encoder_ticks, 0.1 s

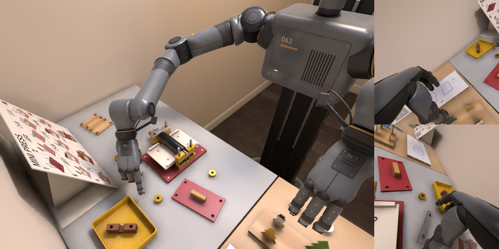R joints 52 54 -53 80 86 -51 -23, 678 -218 46, 0 -1 -100, 65 76 0, 71, tips 17 -13 122, 29 105 124, 6 44 75, -13 41 67. L joints 77 92 -64 115 -100 65 -133, 535 217 256, 0 -1 -100, -100 0 0, 58, tips 17 -9 124, 27 -84 125, 6 -84 125, -16 -84 121. Torso joints 673. Base. Camera 848 213 666, -50 -53 -68, -71 71 -3
2634,2668,1447,2963,3032,1466,1784,71,17,-13,122,29,105,124,6,44,75,-13,41,67,2930,3095,1317,3351,916,2790,529,58,17,-9,124,27,-84,125,6,-84,125,-16,-84,121,673,0,0,2048

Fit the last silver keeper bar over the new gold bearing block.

2630,2657,1446,2948,3035,1470,1767,70,17,-13,123,29,105,124,6,44,74,-13,41,66,2930,3094,1317,3350,916,2790,529,58,17,-9,123,27,-84,125,6,-83,125,-16,-84,121,673,0,0,2048
